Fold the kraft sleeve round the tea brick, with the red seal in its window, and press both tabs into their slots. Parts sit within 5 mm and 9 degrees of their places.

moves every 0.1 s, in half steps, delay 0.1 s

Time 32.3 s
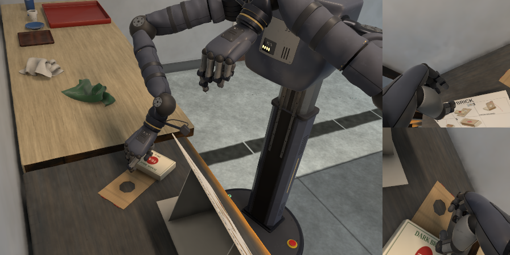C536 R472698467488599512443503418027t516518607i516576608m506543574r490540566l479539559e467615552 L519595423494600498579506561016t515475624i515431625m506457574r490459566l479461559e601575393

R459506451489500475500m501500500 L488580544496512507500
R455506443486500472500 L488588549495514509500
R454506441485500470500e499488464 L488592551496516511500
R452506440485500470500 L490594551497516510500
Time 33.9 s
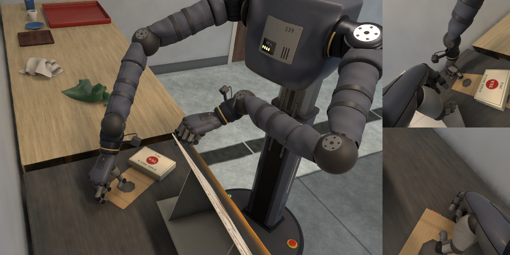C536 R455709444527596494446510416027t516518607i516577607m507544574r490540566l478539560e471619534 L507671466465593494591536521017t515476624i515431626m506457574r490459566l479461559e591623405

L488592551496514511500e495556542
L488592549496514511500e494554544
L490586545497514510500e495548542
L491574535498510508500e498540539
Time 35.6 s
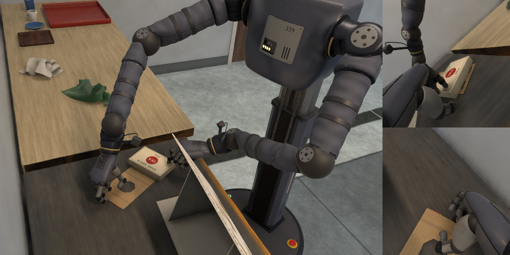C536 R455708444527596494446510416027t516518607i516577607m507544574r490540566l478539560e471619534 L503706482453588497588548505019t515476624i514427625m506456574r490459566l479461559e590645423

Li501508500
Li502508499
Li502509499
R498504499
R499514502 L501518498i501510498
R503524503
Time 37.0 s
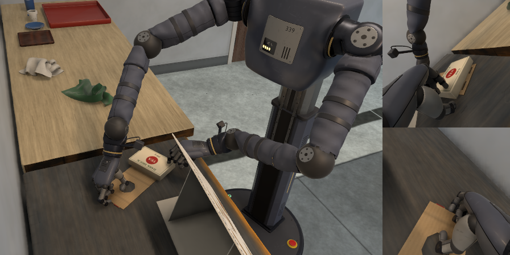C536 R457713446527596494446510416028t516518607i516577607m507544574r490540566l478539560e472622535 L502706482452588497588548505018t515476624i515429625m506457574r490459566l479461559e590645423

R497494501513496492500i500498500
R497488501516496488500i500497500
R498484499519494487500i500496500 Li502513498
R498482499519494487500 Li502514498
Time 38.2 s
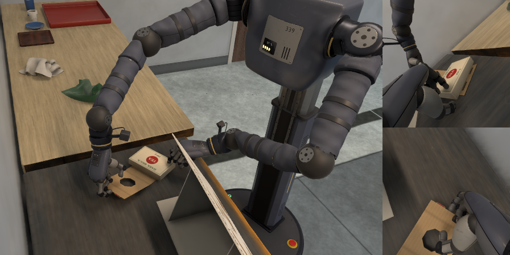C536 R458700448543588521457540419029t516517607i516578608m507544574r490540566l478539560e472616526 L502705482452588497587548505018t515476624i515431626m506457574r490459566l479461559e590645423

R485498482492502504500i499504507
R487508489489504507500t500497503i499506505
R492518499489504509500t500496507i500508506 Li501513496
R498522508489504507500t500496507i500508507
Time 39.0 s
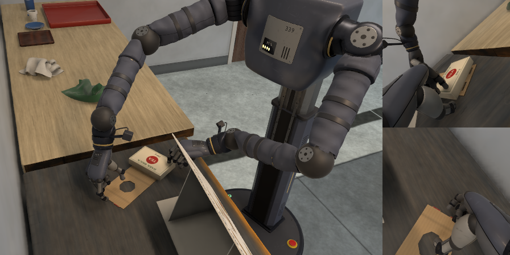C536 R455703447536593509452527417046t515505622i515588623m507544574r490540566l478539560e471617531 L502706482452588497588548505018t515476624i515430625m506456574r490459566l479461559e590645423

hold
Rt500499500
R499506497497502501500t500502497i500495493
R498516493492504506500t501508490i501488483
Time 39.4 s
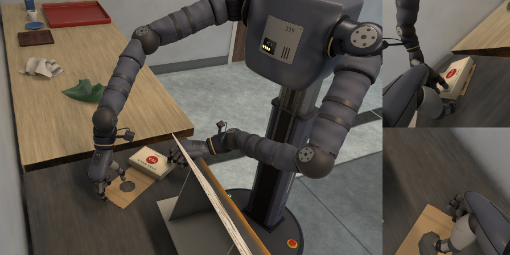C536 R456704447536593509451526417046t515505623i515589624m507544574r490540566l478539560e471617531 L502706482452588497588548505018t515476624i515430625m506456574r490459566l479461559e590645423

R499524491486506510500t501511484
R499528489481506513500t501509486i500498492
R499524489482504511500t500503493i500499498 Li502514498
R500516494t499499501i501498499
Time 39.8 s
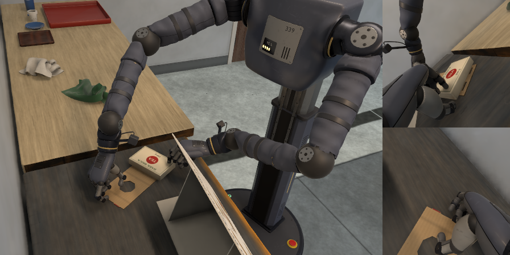C536 R455708445530595499447515416030t516516609i516577608m507544574r490540566l478539560e472619533 L502706482452588497588548505018t515476624i515430625m506456574r490459566l479461559e590645423

Rt499502502i501493498m500500498r500500499l501500499
Rt499500500i500499500m499500500r500500501l501500500 Li502514497
Rt500504498i500497500m500500499r500500499l500500499
Rt501501498i500503501m500500501r500500501l500500501
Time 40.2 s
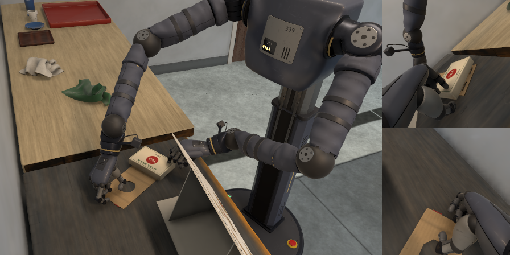C536 R456710444527596494446510416027t516516609i517574607m506544573r490540565l479539559e472620533 L502705482452588497587548505017t515476624i515431626m506457574r490459566l479461559e590645423

Ri500502500l500501500
Rl501500500
hold
R496502499
R496508499
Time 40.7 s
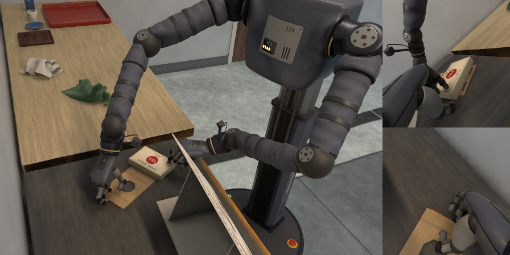C536 R455710444527596494446510416027t516518607i516576607m506544574r490540566l479539560e472620533 L502705482452588497587548505017t515476624i515431626m506457574r490459566l479461559e590645423

R497516501499500502500
R499518502
R501518504e501502496
R503510505
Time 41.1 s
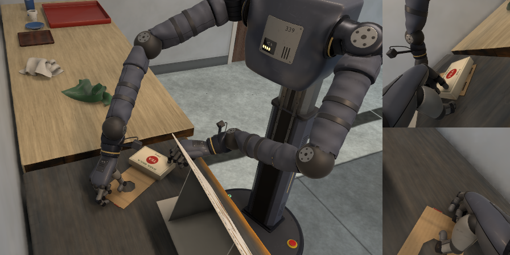C536 R455712444527596494446510416027t516518607i516576607m506544574r490540566l479539559e473622533 L502705482452588497587548505017t515476624i515431626m506457574r490459566l479461559e590645423

R504504506
R506502508
R505502510501500498500 Li502513496
R504500508
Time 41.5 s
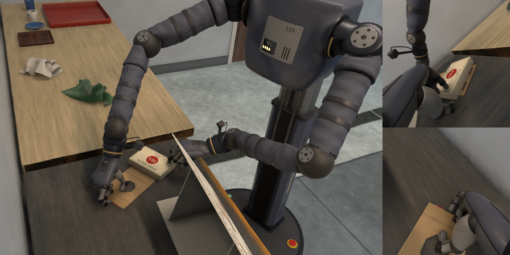C536 R457713446526596494446510416027t516518607i516576607m506544574r490540566l479539559e472621534 L502705482452588497587548505017t515476624i515431626m506457574r490459566l479461559e590645423

R501500504506500496500
R497494501513496492500
R496488499516494488500
R498484499519494487500
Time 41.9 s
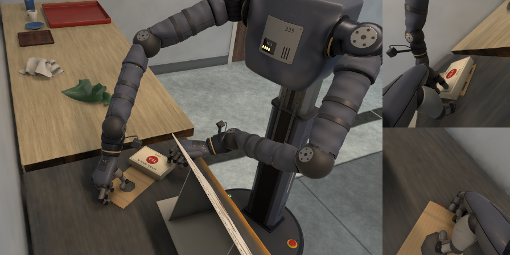C536 R457712447531595500448517416028t516518607i516578608m506544574r490540566l479539559e472620533 L502705482452588497588548505017t515476624i515431625m506456574r490459566l479461559e590645423

R498480499519494487500i500498500
R498478499519494487500 Li502513498
R498478499516494488500i500497500
R500476500514496490500i500496500
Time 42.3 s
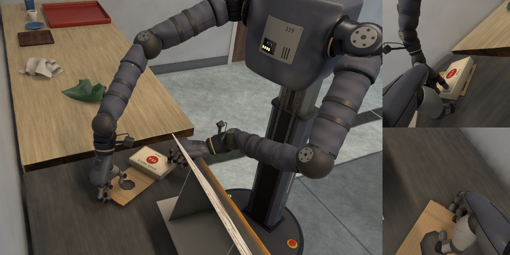C536 R457707447539591514454533418028t517518607i516578608m506544574r490540566l479539559e473619528 L502705482452588497588548505017t515476624i515431625m506456574r490459566l479461559e590645423

R501472503513496492500
R504470508i500496499
R503472505t499497501i500498500
R493478496500500500500i500499501
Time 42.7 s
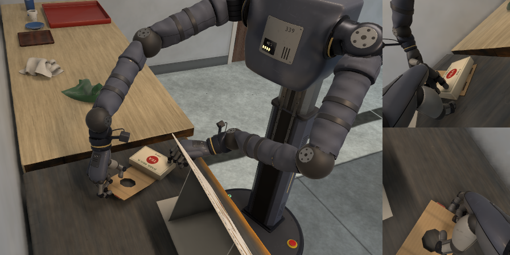C536 R457701448543588521457540419028t517518607i516578608m506544574r490540566l479539559e473616525 L502705482452588498588548505017t515476624i515431625m506457574r490459566l479461559e590645423

R485488482495502503500t499494505i499503507
R482498479492502506500i499506506
R487510487489504507500t499496506i499507507
R494518498489504507500t500495507i500506505e494500517
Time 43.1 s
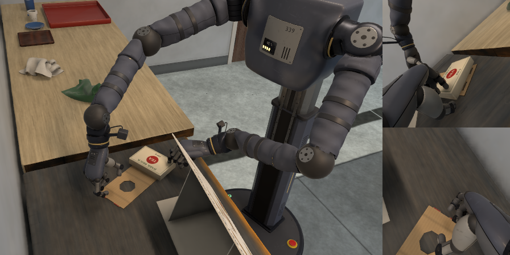C536 R455699445540590518455536418036t515512612i515581614m506544574r490540566l479539559e473615524 L502705482452588497587548505017t515476624i515431625m506457574r490459566l479461559e590645423

R498522508489504507500i500505506
R501522511490504505500t500495508i500504507
R503520509492502504500
R501512504
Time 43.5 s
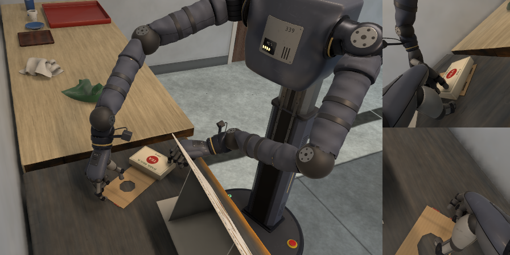C536 R455703446537593509452528417046t515506621i515589623m506544574r490540566l479539559e471616529 L502705482452588497587548505017t515476624i515431625m506457574r490459566l479461559e590645423

hold
Rt500499501
hold
R499504497497502501500t500502497i500495492
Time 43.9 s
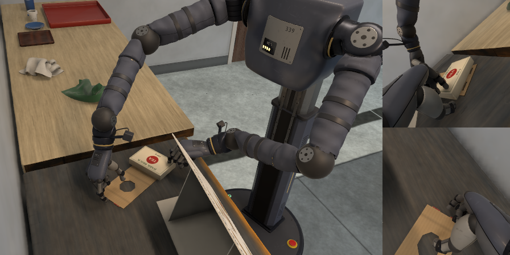C536 R455704447536593509451527417047t515505623i515589624m506544574r490540566l479539559e471616530 L502705482452588497587548505017t515476624i515431625m506457574r490459566l479461559e590645423

R498514493491504508500t501509490i501488484
R499524489486504512500t501511484
R499528489481506513500t501509486i501498492
R499526489482506509500t500502492i501499497 Li501513498
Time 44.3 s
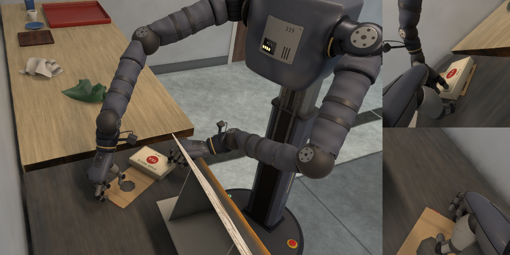C536 R455707445530595500448517416031t516515611i516577609m506544574r490540566l479539559e471617531 L502705482452588497588548505017t515476624i515431625m506457574r490459566l479461559e590645423

R498516493490504505500t499499501i500500499
Rt500505500i501492498m500500498r500501498l500500499
Rt500502500i500499500m499500500r500501500l499500500
Rt501506497i501496499m500500499r500500498l500500499 Li502512497
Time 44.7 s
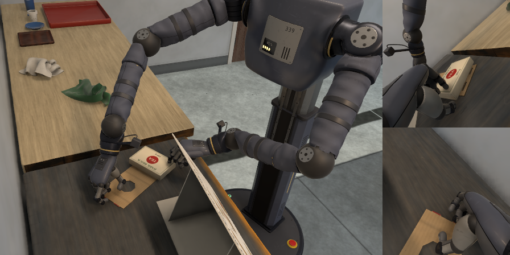C536 R455710443527596494445510417026t516518608i516574607m506544573r490540565l479539559e472619533 L502705482452588498587548505017t515476624i514431626m506457574r490459566l479461559e590645423

Rt500499499i499503501m500500501r500500501l500500501
Rt500498499
hold
Ri500501500
R500504500
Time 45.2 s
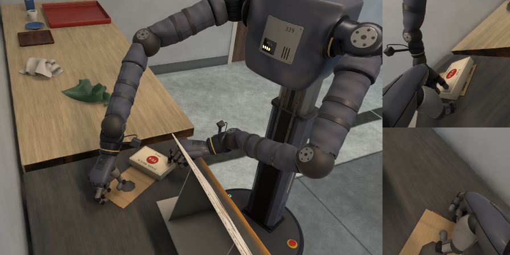C536 R455710443527596494445510417027t516518606i516576608m506544574r490540566l479539560e472619533 L502705482452588497587548505017t515476624i515431625m506457574r490459566l479461559e590645423

R501510503500498500500
R505516504
R505518504 Li502511497
R503516503
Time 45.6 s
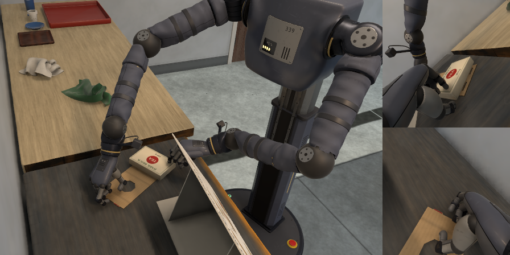C536 R456712444527596494446510416027t516518606i516576608m506544574r490540566l479539560e472620533 L502705482452588497587548505017t515476624i515431625m506457574r490459566l479461559e590645423

R501510504
R504504508
R505502510 L503520497
R505502510
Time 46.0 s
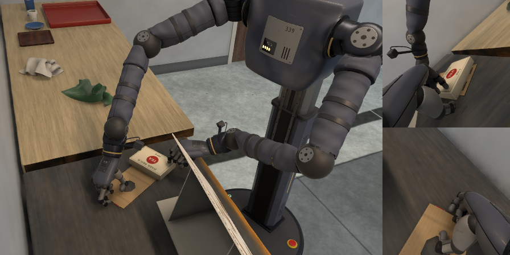C536 R457713446527596494446510416027t516518606i516576608m506544574r490540566l479539560e472621534 L502705482452588497588548505017t515476624i515431625m506456574r490459566l479461559e590645423

R504502506503498499500
R501500503506498496500
R497494501513498492500 Li501511498
R498488499518496489500i500498499
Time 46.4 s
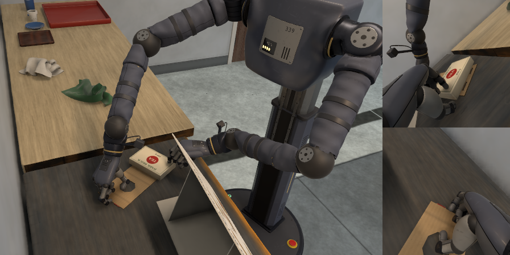C536 R457713447528596496447512416028t516518606i516578608m506544574r490540566l479539560e472621535 L502705482452588497588548505017t515476624i515431625m506456574r490459566l479461559e590645423

R498484499519494487500i500497499
R496480499517492487500
R498480499517494487500i501496499
R499478502516494488500i501495499 Li502511499
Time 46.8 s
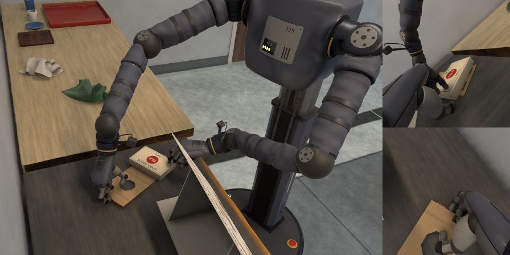C536 R457709447537592511453529417029t516518606i516579608m506544574r490540566l479539560e473619530 L502705482452588498588548505017t515476624i515431625m506456574r490459566l479461559e590645423

R499476502516494488500e505482472
R501474504513496492500i501494499
R504472506508498496500i501494499
R502472507t499497502i500497501
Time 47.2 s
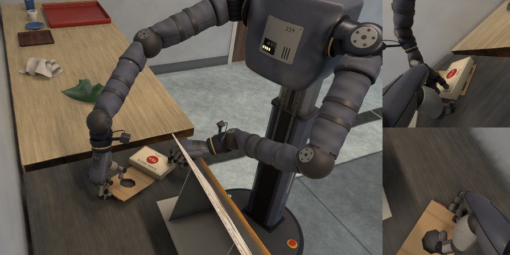C536 R458702448543588521457540419028t516518606i516578607m506544574r490540566l479539560e473616524 L502705482452588498587548505017t515476624i515431626m506457574r490459566l479461559e590645423

R496478494500500500500
R487488483497500501500t499495505i499502507
R483498482492502504500i499505507
R485510487489504507500t500497504i499506505
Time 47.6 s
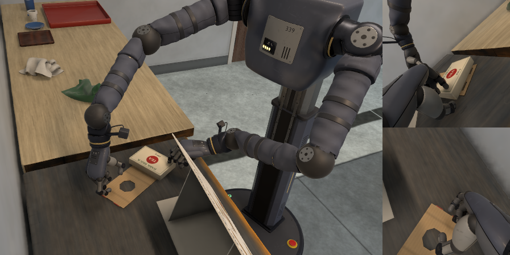C536 R456698446542589520457539418032t515513610i515578612m506544574r490540566l479539560e472614524 L502705482452588497587548505017t515476624i515431626m506457574r490459566l479461559e590645423

R490518499489504509500t500495507i500507506
R498522506489504507500t500496506i500506507 Li501511497
R501524509490504505500t500493510i500503508
R503520509492502504500i500503505
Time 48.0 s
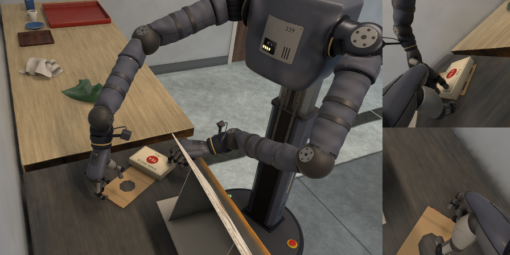C536 R455702446538592512453530417042t515508617i515587620m506544574r490540566l479539560e472615528 L502705482452588497587548505017t515476624i515431626m506457574r490459566l479461559e590645423

R500512506497502503500
Rt500500501
hold
R499500497
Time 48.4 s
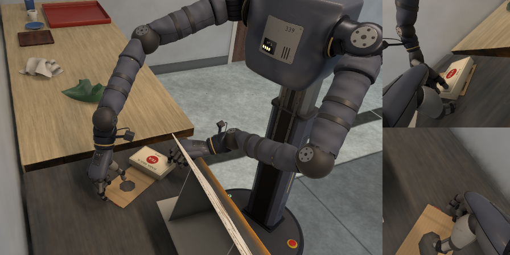C536 R456704447536593509452527417047t515504624i515589624m506544574r490540566l479539560e471616531 L502705482452588497587548505017t515476624i515431625m506456574r490459566l479461559e590645423

hold
R497506495497500501500t500502497i500495493
R495522488492502504500t501508490i501488483
R495534484487506508500t501511484i501489485e508514496
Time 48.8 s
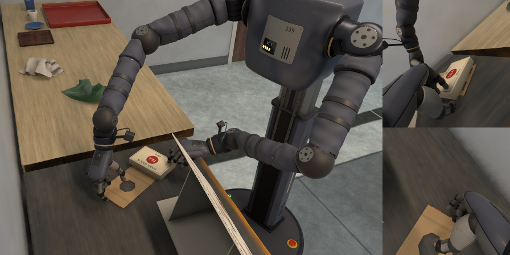C536 R455704446535593507451525416043t515506622i515585621m506544574r490540566l479539560e471616530 L502705482452588497587548505017t515476624i515431625m506456574r490459566l479461559e590645423

R497530489483508513500t500509486i500498492
R499518497481508513500t500503493i501499498 Li502511498
R501510503487504506500t499499501i500500499
R501510503t500505500i501492497m500500498r500500498l500500498
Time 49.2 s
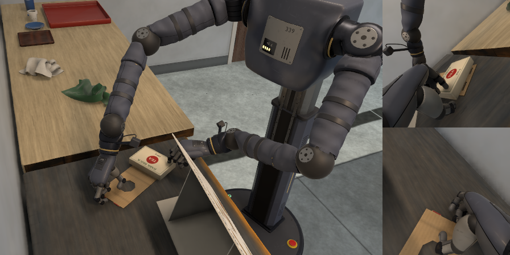C536 R455709444528596495445511417029t516516607i516578608m506544574r490540566l479539560e471618532 L502705482452588498587548505017t515476624i515431625m506456574r490459566l479461559e590645423

R500510500t500501499i500500499m500500501r500499500l501500500
R500512500t501506497i501497499m500500499r500500499l500500499
R499514502t500499499i499503501m500500501r500500501l500500501
R499514504
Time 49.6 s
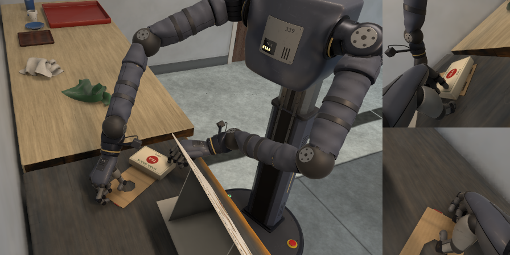C536 R456711444527596494445510417024t516520607i517575607m506544574r490540565l479539559e472619532 L502705482452588497587548505018t515476624i515431625m506456574r490459566l479461559e590645423

R501512504
R501510503
R503508505
R502504507
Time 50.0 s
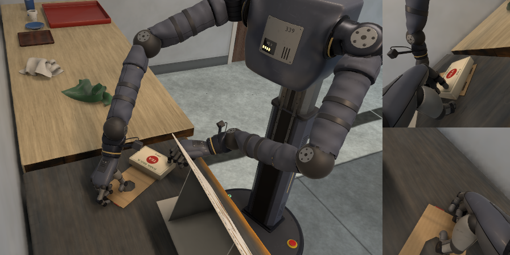C536 R456713445527596494445510417027t516518607i516576608m506544574r490540566l478539560e472620532 L502705482452588497587548505017t515476624i515431625m506456574r490459566l479461559e590645423

R503502509
R504502508500500500500
hold
Ri500499500
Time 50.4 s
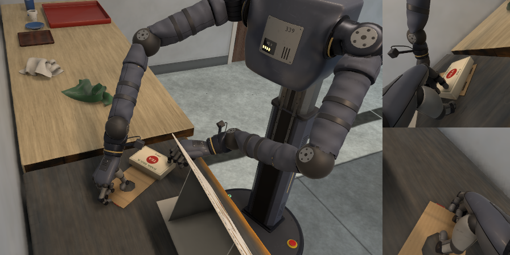C536 R457713447527596494445510417028t516518607i516578608m506544574r490540566l478539560e471620534 L502705482452588497587548505017t515476624i515431625m506456574r490459566l479461559e590645423

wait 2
R499504497i500498500
R499506497
R500506500
R501504503
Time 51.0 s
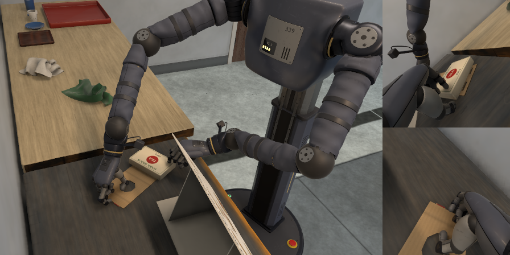C536 R457714446527596494445510417027t516518607i516576607m506544574r490540566l478539560e472620534 L502705482452588497587548505018t515476624i515431625m506456574r490459566l479461559e590645423

hold
hold
R499502502505498497500i500498500
R499500504508498496500
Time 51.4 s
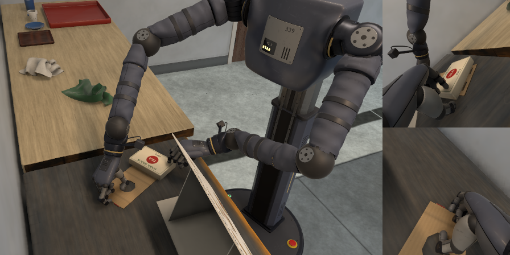C536 R457713447527596494445510417027t516518607i516577607m506544574r490540566l478539560e471620534 L502705482452588497587548505017t515476624i515431625m506456574r490459566l479461559e590645423

R497496501511498493500
R497492501514496490500 Li501512498
R497486501517494487500 Li501512499
R497482501519494487500i500496500
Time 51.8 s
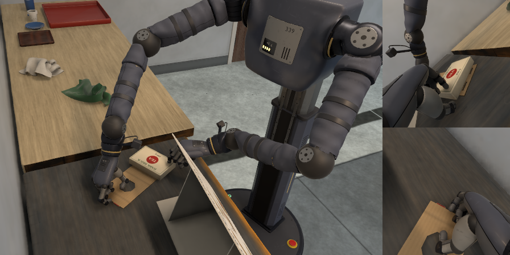C536 R457712447531595501448518417028t516518607i516578608m506544574r490540566l478539560e472620532 L502705482452588498587548505017t515476624i515431625m506456574r490459566l479461559e590645423

R498478499519494487500i501495499
R499480502516494488500
R499488502509496492500 Li501511497
Ri501495499
